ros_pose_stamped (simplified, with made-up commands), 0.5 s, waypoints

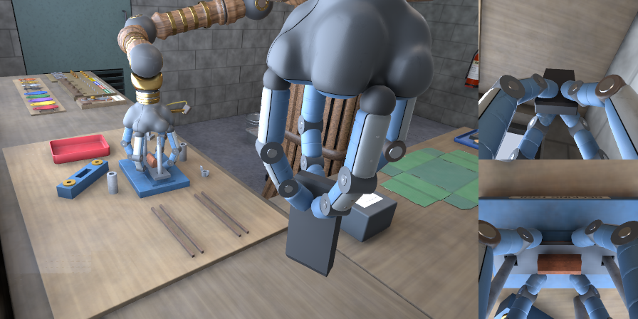R 651 39 915, -1 0 -100, 76 65 -1, 60, tips 0 -41 178, 38 -3 177, -3 39 177, -39 3 177. L 744 682 1192, 0 -1 -100, -88 47 0, 17, tips 0 19 178, 17 3 177, -4 -18 178, -19 -4 177. Base. Camera 990 857 1362, -56 -70 -44, -80 60 7
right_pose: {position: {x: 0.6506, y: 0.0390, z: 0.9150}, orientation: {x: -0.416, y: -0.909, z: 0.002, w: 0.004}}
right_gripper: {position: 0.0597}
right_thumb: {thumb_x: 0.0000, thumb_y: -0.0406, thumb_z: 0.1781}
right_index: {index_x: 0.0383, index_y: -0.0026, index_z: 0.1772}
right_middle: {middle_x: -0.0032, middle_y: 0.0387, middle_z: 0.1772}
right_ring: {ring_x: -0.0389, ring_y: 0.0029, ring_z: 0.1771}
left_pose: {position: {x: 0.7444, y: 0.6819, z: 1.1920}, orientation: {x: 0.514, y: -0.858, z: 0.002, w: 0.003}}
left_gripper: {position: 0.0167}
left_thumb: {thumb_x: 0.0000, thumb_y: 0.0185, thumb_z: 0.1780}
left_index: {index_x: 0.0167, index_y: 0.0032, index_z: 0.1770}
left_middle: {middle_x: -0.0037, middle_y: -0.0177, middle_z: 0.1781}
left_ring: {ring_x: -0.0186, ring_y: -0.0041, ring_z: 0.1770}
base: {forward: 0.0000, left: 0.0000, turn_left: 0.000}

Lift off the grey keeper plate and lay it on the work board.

right_pose: {position: {x: 0.6518, y: 0.0391, z: 0.9960}, orientation: {x: -0.420, y: -0.908, z: -0.001, w: 0.001}}
right_gripper: {position: 0.0441}
right_thumb: {thumb_x: 0.0000, thumb_y: -0.0287, thumb_z: 0.1743}
right_index: {index_x: 0.0255, index_y: 0.0038, index_z: 0.1734}
right_middle: {middle_x: 0.0028, middle_y: 0.0267, middle_z: 0.1732}
right_ring: {ring_x: -0.0268, ring_y: -0.0052, ring_z: 0.1731}
left_pose: {position: {x: 0.7444, y: 0.6816, z: 1.1945}, orientation: {x: 0.514, y: -0.858, z: 0.002, w: 0.003}}
left_gripper: {position: 0.0019}
left_thumb: {thumb_x: -0.0030, thumb_y: 0.0025, thumb_z: 0.1680}
left_index: {index_x: 0.0015, index_y: -0.0106, index_z: 0.1679}
left_middle: {middle_x: 0.0113, middle_y: 0.0022, middle_z: 0.1660}
left_ring: {ring_x: -0.0017, ring_y: 0.0110, ring_z: 0.1661}
base: {forward: 0.0002, left: 0.0000, turn_left: 0.000}
